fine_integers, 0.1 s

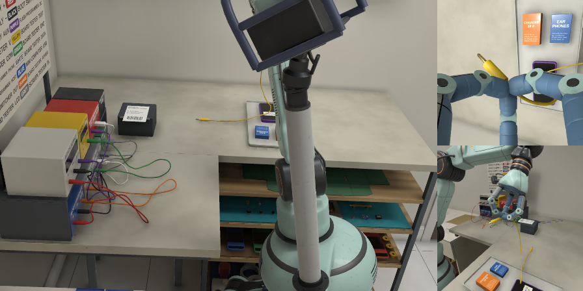R 142 -426 1125, -44 5 -90, 84 -32 -43, 0, tips 0 -9 130, 7 2 132, -7 2 132. Base. Camera -117 1117 1683, 24 -83 -51, -95 -31 6
14230,-42602,112518,-22821,-16157,4850,9,0,-892,13000,740,187,13240,-733,194,13241,0,0,0

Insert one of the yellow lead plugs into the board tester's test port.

18657,-40344,112287,-24450,-14485,4160,0,0,-292,12700,-660,-413,12240,667,-406,12241,-4,-1,0
